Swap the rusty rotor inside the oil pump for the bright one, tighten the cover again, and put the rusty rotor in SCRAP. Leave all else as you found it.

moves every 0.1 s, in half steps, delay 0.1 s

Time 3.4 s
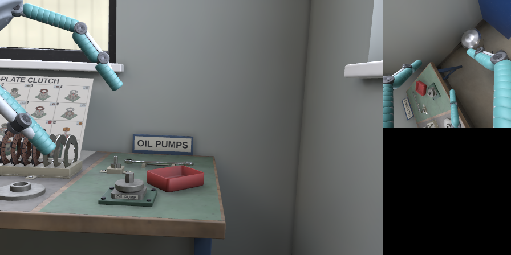C507 R466515356560577520501524403128e392413366

hold
B500496500
B500486500
B500471500
B499458500
B499448500
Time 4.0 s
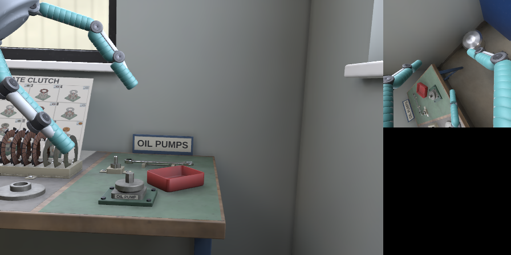C507 R476515356561577520501524403128e402413365

B499441500
B499439500
B500441500
B499446500
B499454500
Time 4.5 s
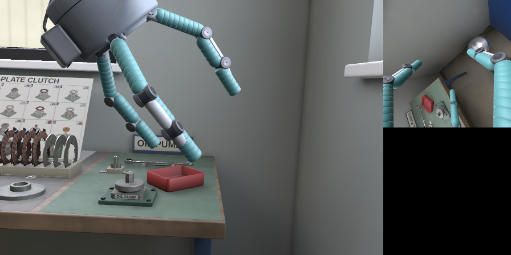C507 R505516355560577520501524403128e428413364

B500466500
B500480500
hold
hold
hold
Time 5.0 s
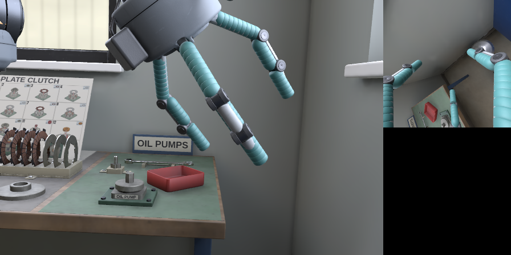C507 R518516355560577520501524403128e444413364

hold
hold
hold
hold
R489502516501494502460
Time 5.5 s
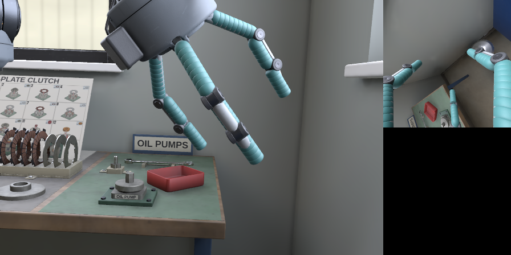C507 R518515355560577520501524403128e444413364

R480508535501488506460
R467512560502478510460
R456516580504470514463
R449518594504464515500
R446520597506462513500
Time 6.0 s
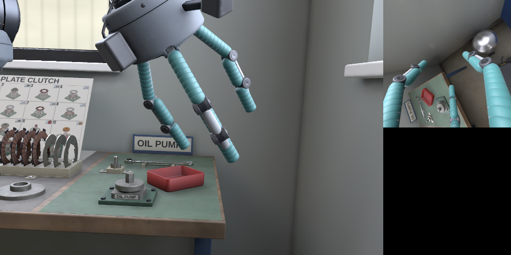C507 R510518369549581531516527405101e443412366

R444520598506462513500e499506518
R443520596503462512500e496510521
R443520596499464507500e489510529
R445520594493468505500
R445520594489468505500
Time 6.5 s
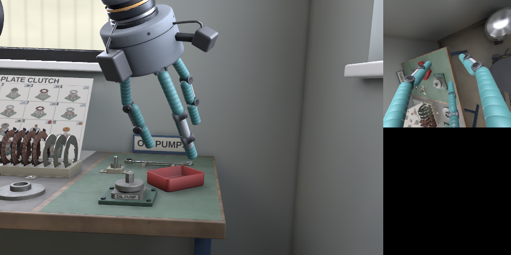C507 R493524398526585545547530417085e441414375

R446520593483468505500
R446522593478470505500
R446520591474472505500
R446518591471470504500
R447520590469470505500
